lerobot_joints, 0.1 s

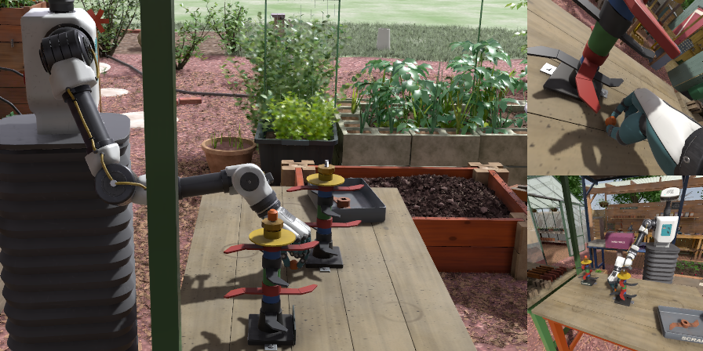R joints 16 24 82 10 -64 22, 520 -436 31, 0 0 -100, 92 -39 0, 5, tips 15 34 124, 16 63 125, 7 45 63, -10 42 56, -22 41 51. Torso joints 448. Base. Camera 194 -2081 788, 15 94 -31, 99 -15 1
{"j1.pos": 15.8, "j2.pos": 24.0, "j3.pos": 81.9, "j4.pos": 9.9, "j5.pos": -63.7, "j6.pos": 22.0, "grip.pos": 5, "thumb_x.pos": 15.2, "thumb_y.pos": 33.7, "thumb_z.pos": 124.2, "index_x.pos": 15.9, "index_y.pos": 62.6, "index_z.pos": 125.0, "middle_x.pos": 6.8, "middle_y.pos": 44.9, "middle_z.pos": 62.7, "ring_x.pos": -10.4, "ring_y.pos": 42.0, "ring_z.pos": 55.9, "little_x.pos": -22.0, "little_y.pos": 41.4, "little_z.pos": 51.0, "t1.pos": 448.4, "forward.pos": 0.0, "left.pos": 0.0, "turn_left.pos": 0.0}

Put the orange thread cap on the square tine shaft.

{"j1.pos": 17.8, "j2.pos": 25.1, "j3.pos": 87.8, "j4.pos": 10.3, "j5.pos": -71.6, "j6.pos": 23.2, "grip.pos": 0, "thumb_x.pos": 16.0, "thumb_y.pos": 43.4, "thumb_z.pos": 120.9, "index_x.pos": 17.2, "index_y.pos": 53.0, "index_z.pos": 122.1, "middle_x.pos": 6.8, "middle_y.pos": 44.9, "middle_z.pos": 62.6, "ring_x.pos": -10.7, "ring_y.pos": 42.2, "ring_z.pos": 55.7, "little_x.pos": -21.6, "little_y.pos": 41.5, "little_z.pos": 50.8, "t1.pos": 448.4, "forward.pos": -0.1, "left.pos": 0.0, "turn_left.pos": 0.0}
